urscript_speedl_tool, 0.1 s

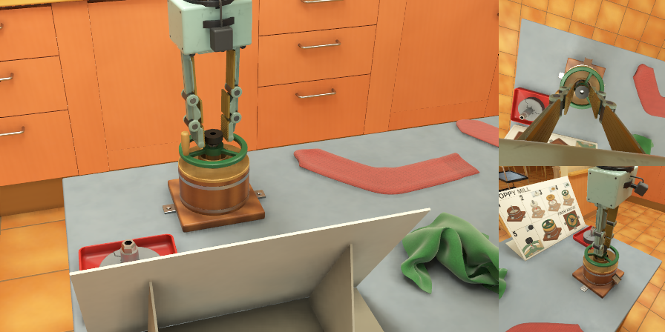R -61 543 985, 0 100 -1, 91 0 41, 42. Camera 706, 0 53 85, 100 -1 0

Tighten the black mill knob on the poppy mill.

speedl(in_tool([0.000, 0.000, 0.000, 0.03, 0.01, -1.51]), a=5)
rq_move(194)
